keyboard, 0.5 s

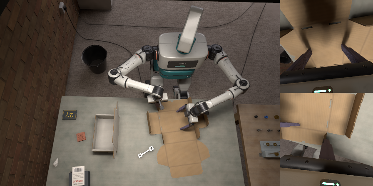R 132 1444 508, 7 100 1, -99 7 -13, 0. L 300 1500 418, -37 93 -5, 13 0 -99, 120. Base. Camera 1518, 1 92 39, 100 -1 0

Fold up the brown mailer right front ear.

R> d49 f49 w7 i2 l10
